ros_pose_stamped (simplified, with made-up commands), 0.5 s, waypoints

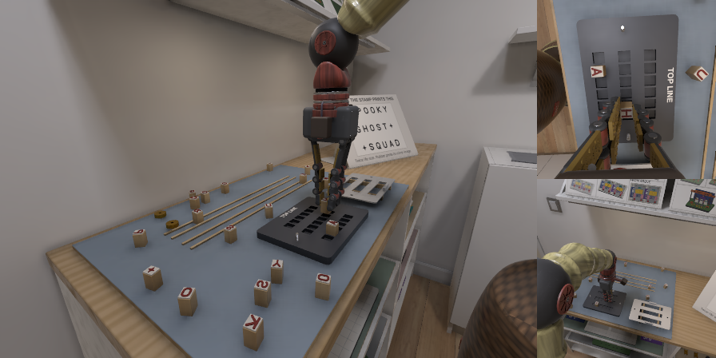R 419 195 66, 0 -1 -100, 92 38 0, 17. Camera 68 533 261, 83 -47 -31, -50 -86 -3
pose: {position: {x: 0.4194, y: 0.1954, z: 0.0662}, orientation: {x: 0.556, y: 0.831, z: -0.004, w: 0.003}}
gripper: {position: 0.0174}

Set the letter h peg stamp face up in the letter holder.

pose: {position: {x: 0.4200, y: 0.1951, z: 0.0526}, orientation: {x: 0.556, y: 0.831, z: -0.003, w: 0.003}}
gripper: {position: 0.0116}
